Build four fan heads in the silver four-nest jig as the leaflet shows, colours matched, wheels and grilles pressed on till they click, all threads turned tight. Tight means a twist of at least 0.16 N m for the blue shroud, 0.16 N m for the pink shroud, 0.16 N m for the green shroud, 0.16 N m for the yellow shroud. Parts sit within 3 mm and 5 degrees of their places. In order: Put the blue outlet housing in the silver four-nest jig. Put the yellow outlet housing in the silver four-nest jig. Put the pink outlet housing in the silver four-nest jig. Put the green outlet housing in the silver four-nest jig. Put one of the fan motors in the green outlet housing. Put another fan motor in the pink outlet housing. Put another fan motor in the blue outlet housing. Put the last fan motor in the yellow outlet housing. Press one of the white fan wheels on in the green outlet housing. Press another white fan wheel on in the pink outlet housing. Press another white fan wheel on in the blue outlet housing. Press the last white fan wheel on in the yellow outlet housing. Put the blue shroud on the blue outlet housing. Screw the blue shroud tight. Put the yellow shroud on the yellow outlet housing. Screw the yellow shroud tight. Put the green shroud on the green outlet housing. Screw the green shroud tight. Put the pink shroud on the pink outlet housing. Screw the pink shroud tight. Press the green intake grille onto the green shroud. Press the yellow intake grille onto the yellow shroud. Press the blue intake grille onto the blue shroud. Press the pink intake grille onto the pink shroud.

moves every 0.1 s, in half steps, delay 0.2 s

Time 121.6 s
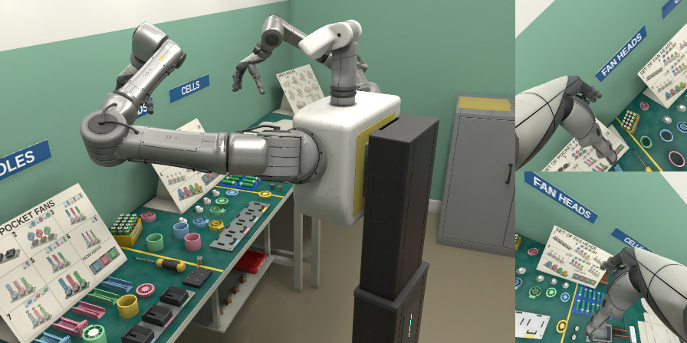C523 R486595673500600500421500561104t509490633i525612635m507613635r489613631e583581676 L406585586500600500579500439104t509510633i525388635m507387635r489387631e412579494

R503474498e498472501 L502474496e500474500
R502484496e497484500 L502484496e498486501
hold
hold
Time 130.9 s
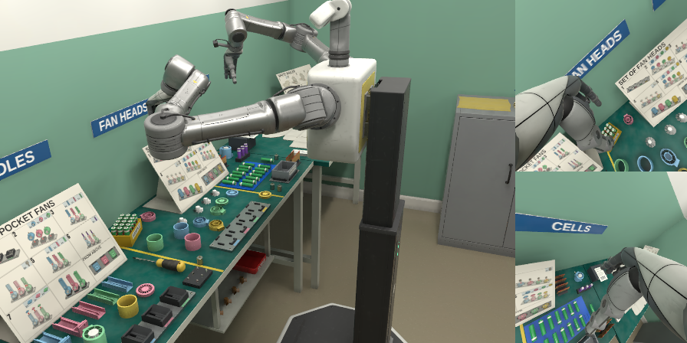C523 R466600739499600499485501599104t509490633i525612635m507613635r489613631e546561755 L415619626500600499584500446044t512491634i516408635m506453581r489456572e439593526

R517524522500588497500e454450463 L529612498501516502500t500501500i500497500
R517522522500588497500e454468467 L529610498503516500500i500498500m500500501r500499500
R517524522502586499500e459482473 L530610500502516499500t500501500
R517526522502586499500e464496480 L530610500500514500500
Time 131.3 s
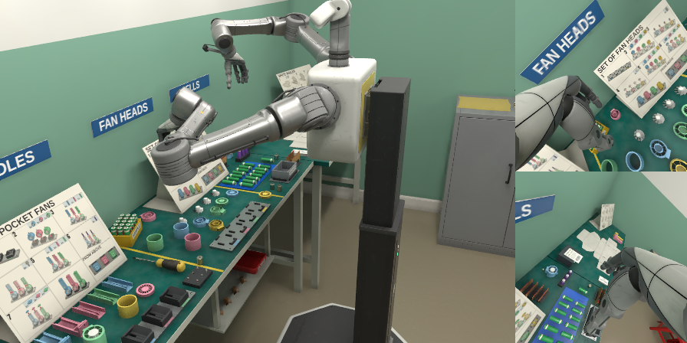C523 R469607744500600499550501587104t509490633i525612635m506613635r489613631e538549748 L421644626500600499577500436040t512488634i516412635m506453580r489457571e444609522

R517526522500586500500e466506486 L529612498500514500500
R517526522500586500500e474508490 L529612498500516500500
R517526522500586500500e483524501 L530610500501516502500
R517526522500586500500e491542512 L529606498503514500500
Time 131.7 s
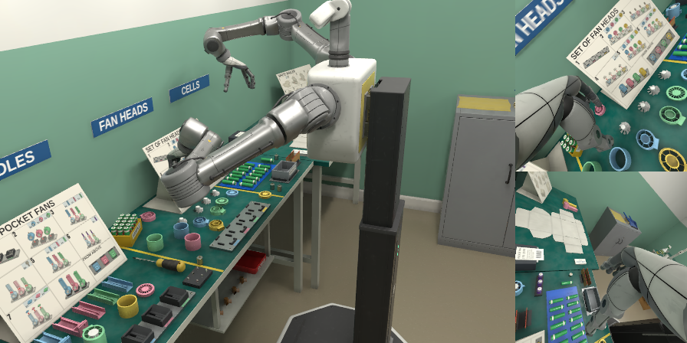C523 R473613749500600500593500537104t509490633i525612635m506613635r489613631e532547744 L427669626500600499569499428041t512489634i516410635m506453581r489456571e450623519

R517528522498586501500e502546519 L524598499502512499500
R517528522498584501500 L517578499500508500500
R518526524498584501500 L513556500501504502500
R520526523498586501500 L509530498501502502500
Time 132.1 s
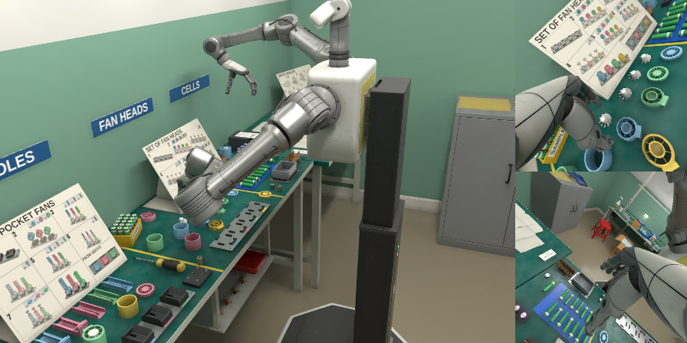C523 R476619754500600500596500471104t509490633i525612635m506613635r489613631e531553747 L432692626501600500561499421041t512489634i516410635m506453581r489456571e457635518

R520526520500586500500
R519526521501586502500
R516528521500586503500 L500498497
R517526519500586503500e568510523
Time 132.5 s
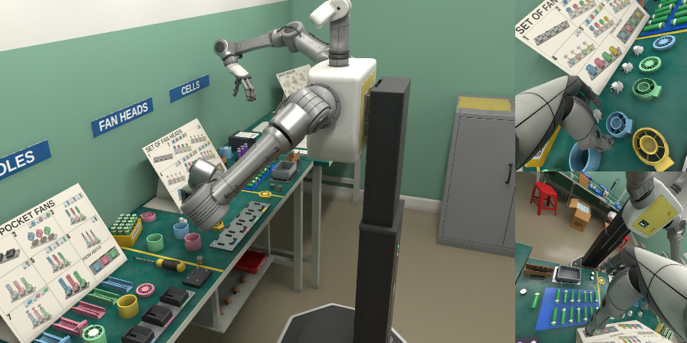C523 R479625760501600500551500414104t509490633i525612635m506613635r489613631e543562754 L434700626500600500559500419041t512489634i516410635m506453581r489456571e460640518

R517526519500586503500
R517524519500586503500
R517524519500586503500
R517524519501586504500
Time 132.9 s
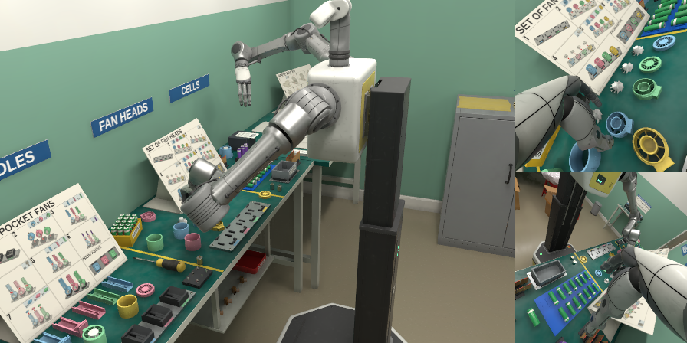C523 R482631764501600500496500400104t509490633i525612635m506613635r489613631e555563758 L434700626500600500559500419041t512489634i516410635m506453581r489456571e460640518

R517526519502586503500
R516524518502584503500
R515522513501578504500
R514522512501558504500
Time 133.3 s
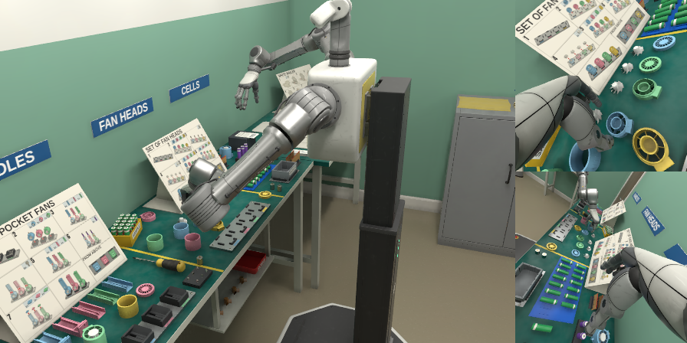C523 R485637770502600500435501424104t509490633i525612635m506613635r489613631e574563760 L434700626500600500559500419041t512489634i516410635m506453581r489456571e460640518

R512522509502534503500
R505512504501514502500
R502502499501504502500
hold
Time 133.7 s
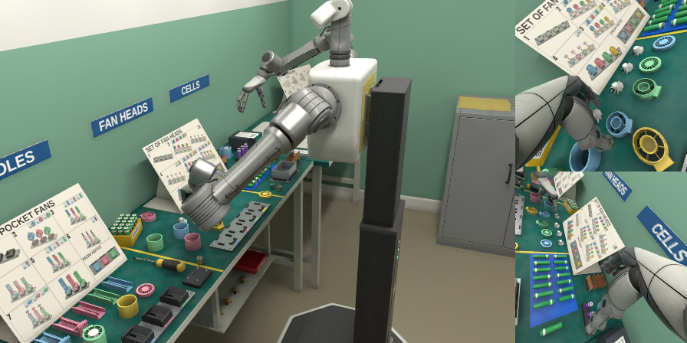C523 R488643773501600499408500460104t509490633i525612635m506613635r489613631e585562759 L434700626500600500559500419041t512489634i516410635m506453581r489456571e460640518

hold
hold
hold
R502496496
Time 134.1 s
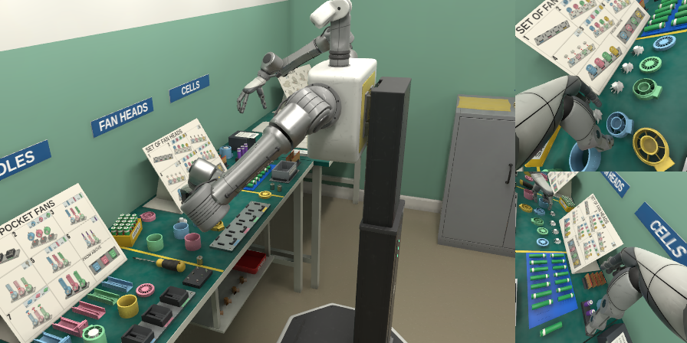C523 R488644773500600500408500462104t509490633i525612635m506613635r489613631e586562759 L434700626500600500559500419041t512489634i516410635m506453581r489456571e460640518

L502498496
R502496496
R502496496
R502496496
hold
L506508501
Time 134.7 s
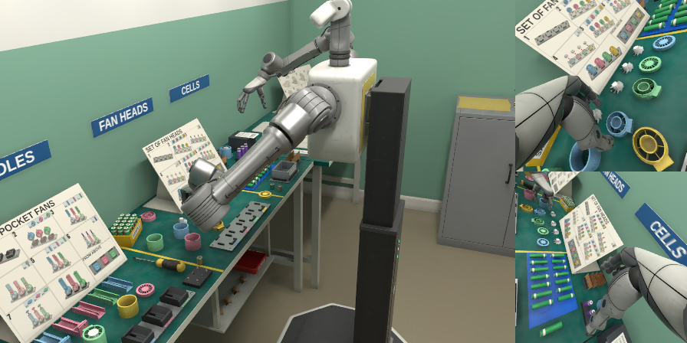C523 R488643773500600500408500462104t509490633i525612635m506613635r489613631e586562759 L434700626500600500559500419041t512489634i516410635m506453581r489456571e460640518

L512530506
L515546506
L510548503
L506538498
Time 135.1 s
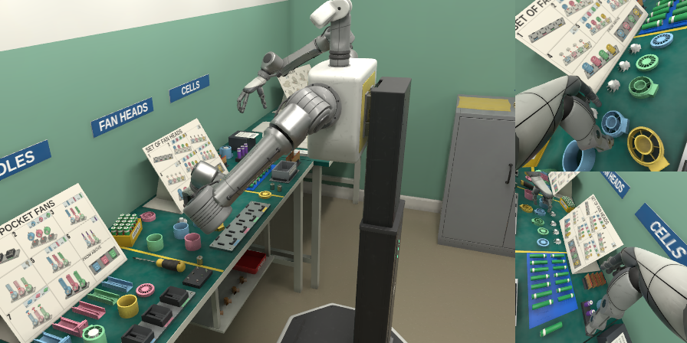C523 R488643773500600500408500462104t509490633i525612635m506613635r489613631e586562759 L436705627500600500559500419041t512489634i516410635m506453581r489456571e462642519

L502518496
hold
hold
Lt500499500i500503500
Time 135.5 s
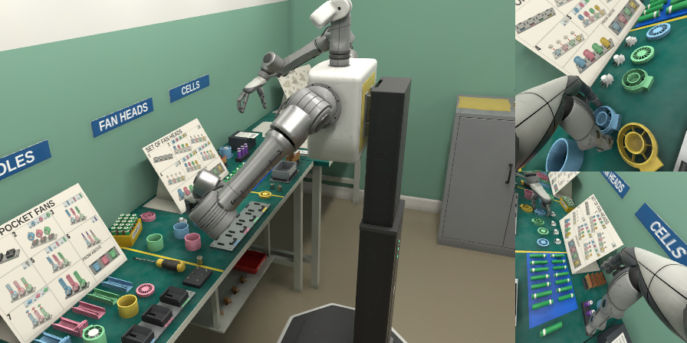C523 R488643773500600500408500462104t509490633i525612635m506613635r489613631e586562759 L437711627500600500559500419041t512489634i516410635m506453581r489456571e465647520

Lt501497500i500505500
hold
Li500505500
Lt500498500i500505500
Lt500498500i500505500
Li500505500
Lt500498500i500505500
L502500499t500498500i500505500
Lt500497500i500505500
Lt500501500i501506500
